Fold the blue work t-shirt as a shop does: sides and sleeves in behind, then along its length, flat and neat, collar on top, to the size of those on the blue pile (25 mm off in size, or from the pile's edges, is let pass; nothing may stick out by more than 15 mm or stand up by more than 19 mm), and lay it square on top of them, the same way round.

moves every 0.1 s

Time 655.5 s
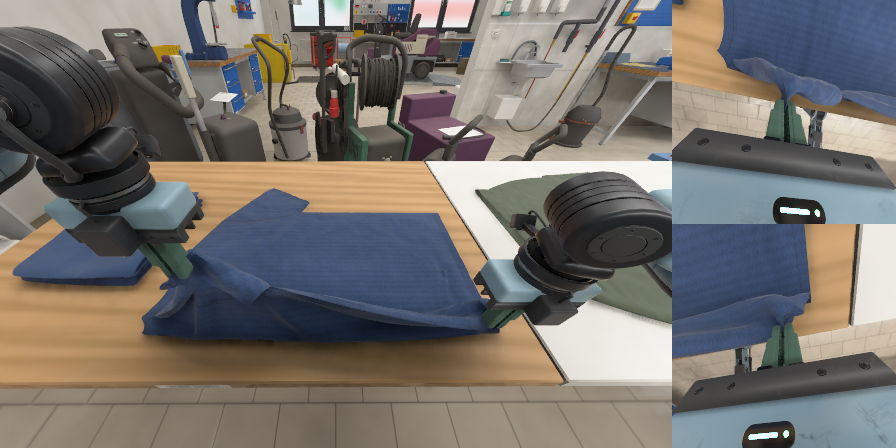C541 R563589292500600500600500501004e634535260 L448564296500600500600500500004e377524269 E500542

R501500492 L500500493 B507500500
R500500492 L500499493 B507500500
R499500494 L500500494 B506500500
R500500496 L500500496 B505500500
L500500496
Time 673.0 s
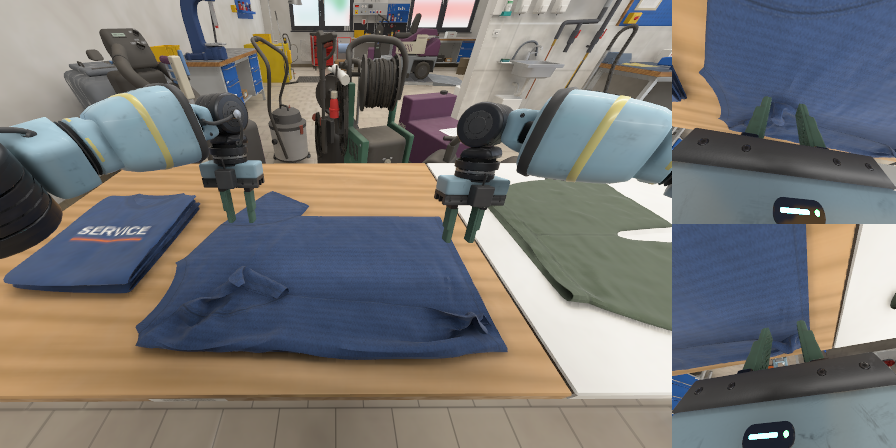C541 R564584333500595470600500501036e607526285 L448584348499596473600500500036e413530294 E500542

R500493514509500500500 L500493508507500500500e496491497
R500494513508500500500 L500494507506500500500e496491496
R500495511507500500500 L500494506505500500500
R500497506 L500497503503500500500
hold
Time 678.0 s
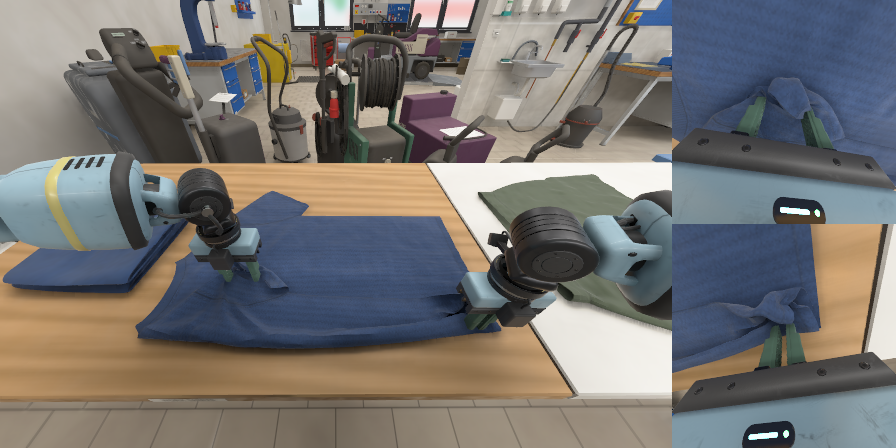C541 R566605299500600499600500500009e632532263 L450605324500600500600500500050e388532281 E500542

R504501515501500500500e496496504 L499500520
R504501515 L499500520
R505501515501500500500 L499501521
R505500516 L500500521
R505500517 L499500521
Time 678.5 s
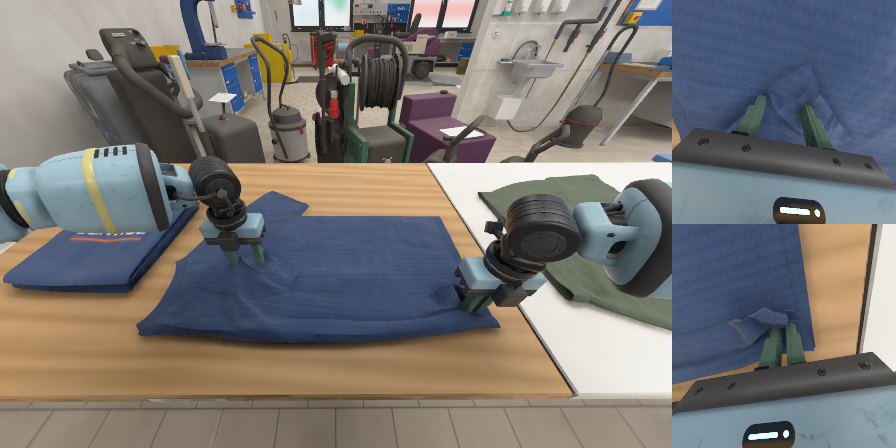C541 R568605307500600500600500500008e630531265 L449605335500600500600500500050e392533285 E500542

R504501517 L499500520
R504501517 L499501520e513499508
R504501517 L499500520e512500507
R504500516 L499499519e512501507
R504500514 L499499517e511502506
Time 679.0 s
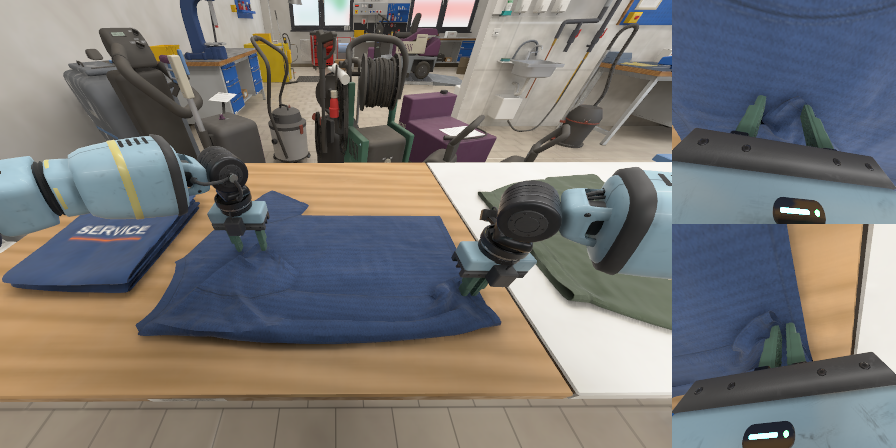C541 R570606316500600500600500500008e628532268 L449605346500600500600500500050e399535289 E500542

R503498514 L500497517
R503497513 L500495516
R503493513 L500490516
R503489512 L500486515
R502488510 L500485512
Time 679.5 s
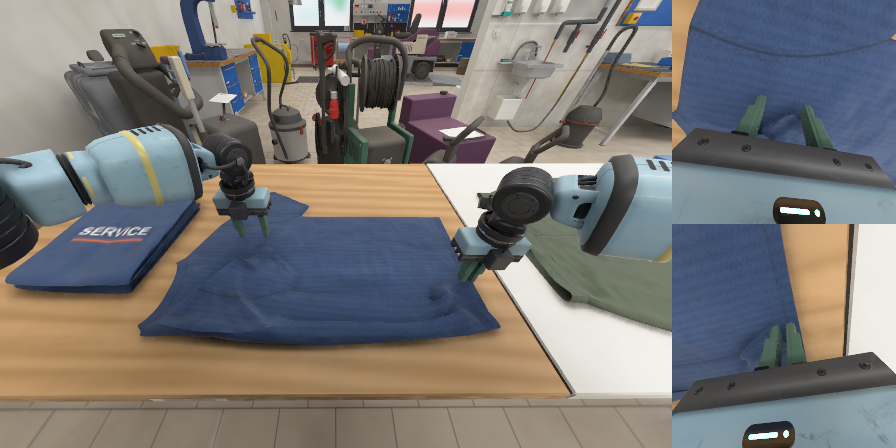C541 R571603323500600500600500500008e626531270 L449602355500600500600500500050e405535292 E500542

R501488509 L500486509
R500488508 L500488506501500500500
R499489507 L500489504502500500500
R499489505 L500490503503500500500
R499489505 L500491503503500501500
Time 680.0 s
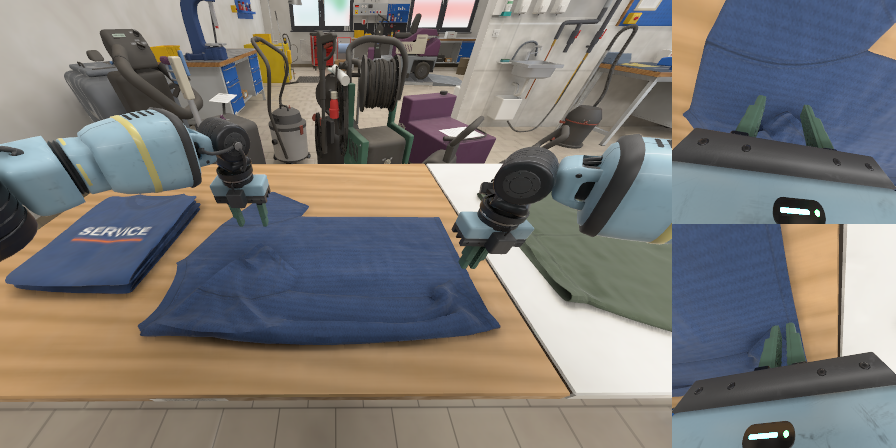C541 R571597327500600500600500500008e625529272 L449595358500600503600500500050e406533292 E500542

R499489504 L500491503502500501500
R499490504 L500491502502500500500
R499490503 L500492502502500499500
R499490503 L500493501502500500500
R499491502 L500493501502500500500
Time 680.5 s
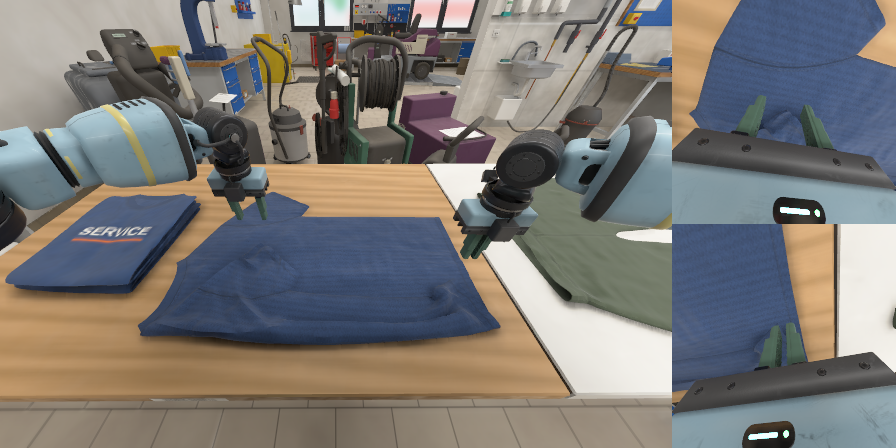C541 R571591329500600500600500500008e623527272 L449591359500600507600500500050e406530291 E500542

R499492502 L500493501502500500500
R499492501 L500494501
hold
L500499500
hold
R500500500
L499500499
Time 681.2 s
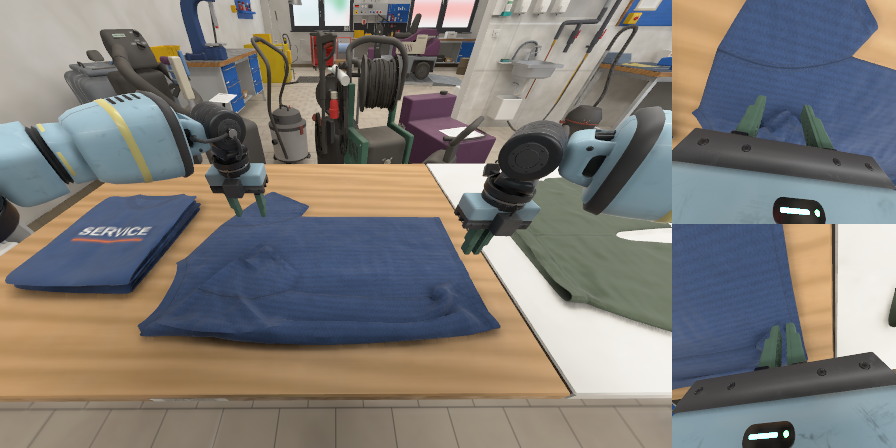C541 R570589329500600500600500500008e623526272 L449589359500600508600500500050e405529291 E500542

R498501498 L497500496
R497502495 L494500492
R496503493e500496498 L492500489
R496503493e500497499 L491501488499500500500e488498493
R495503493 L491501487e488496493
